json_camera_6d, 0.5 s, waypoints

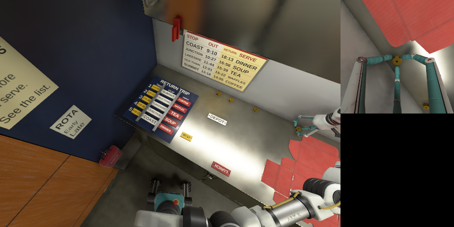R 781 93 848, 9 31 94, -100 2 9, 36, tips 0 -25 199, 21 12 199, -21 12 199. Base. Camera 819, -1 -45 -89
{"arm": {"position": [0.781, 0.093, 0.848], "rotation": [-0.014, 0.949, -0.313, -0.995, 0.016, 0.094], "gripper": 0.036, "thumb": [0.000, -0.025, 0.199], "index": [0.021, 0.012, 0.199], "middle": [-0.021, 0.012, 0.199]}, "base": [0.000, 0.000, 0.000]}

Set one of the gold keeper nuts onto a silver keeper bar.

{"arm": {"position": [0.781, 0.093, 0.849], "rotation": [-0.014, 0.950, -0.312, -0.996, 0.014, 0.090], "gripper": 0.026, "thumb": [0.000, -0.018, 0.199], "index": [0.015, 0.009, 0.199], "middle": [-0.014, 0.009, 0.199]}, "base": [0.000, 0.000, 0.000]}
